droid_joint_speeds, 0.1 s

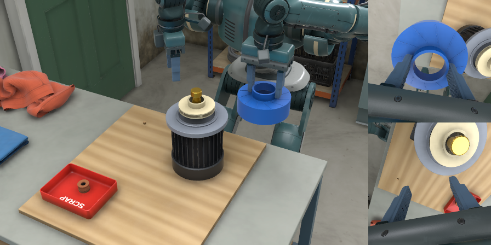R joints 130 17 -112 77 -52 91 103, 481 -73 305, 1 0 -100, 77 64 0, 66. L joints 121 33 -96 76 -67 106 -134, 498 190 323, -1 0 -100, 0 -100 0, 58. Torso joints 329. Base. Camera 1435 505 936, -70 -41 -59, -48 88 -3

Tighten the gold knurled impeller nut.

[0.19, 0.67, -0.15, 0.53, -0.11, 0.03, -0.18, 0.27, 0.04, -0.63, 0.02, -0.36, 0.18, -0.05, 0.28, 0.56, -0.002, 0.000, 0.000, 0.00]
